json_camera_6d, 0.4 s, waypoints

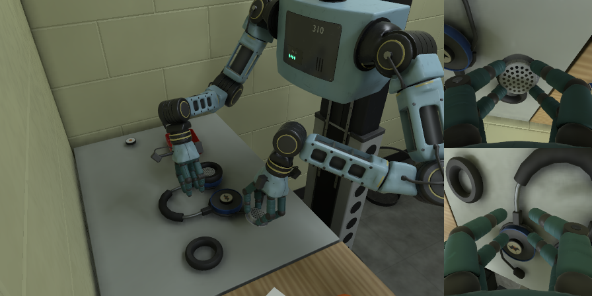R -83 112 947, 21 96 19, -38 -11 92, 25, tips 19 -21 131, 19 21 131, -19 21 131, -19 -21 131. L 94 166 854, -26 84 47, 55 53 -64, 28, tips 19 22 130, 19 -22 131, -19 -22 131, -19 23 131. Base. Camera 705, -3 -83 -56
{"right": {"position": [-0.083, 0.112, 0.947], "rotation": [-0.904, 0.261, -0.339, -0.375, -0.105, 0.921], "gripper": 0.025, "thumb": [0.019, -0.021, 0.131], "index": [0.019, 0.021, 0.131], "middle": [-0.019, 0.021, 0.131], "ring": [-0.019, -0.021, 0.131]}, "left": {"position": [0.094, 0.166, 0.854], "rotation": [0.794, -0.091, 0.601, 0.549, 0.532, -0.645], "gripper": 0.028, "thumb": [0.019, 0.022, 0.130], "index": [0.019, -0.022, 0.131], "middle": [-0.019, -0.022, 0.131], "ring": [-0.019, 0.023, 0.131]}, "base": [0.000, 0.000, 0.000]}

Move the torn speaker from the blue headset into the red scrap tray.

{"right": {"position": [-0.067, 0.112, 0.949], "rotation": [-0.881, 0.275, -0.384, -0.434, -0.152, 0.888], "gripper": 0.041, "thumb": [0.019, -0.028, 0.131], "index": [0.019, 0.029, 0.131], "middle": [-0.019, 0.029, 0.131], "ring": [-0.019, -0.028, 0.131]}, "left": {"position": [0.094, 0.166, 0.854], "rotation": [0.794, -0.091, 0.601, 0.549, 0.532, -0.645], "gripper": 0.014, "thumb": [0.018, 0.008, 0.126], "index": [0.021, 0.003, 0.120], "middle": [-0.017, 0.003, 0.120], "ring": [-0.017, -0.003, 0.120]}, "base": [0.000, 0.000, 0.000]}
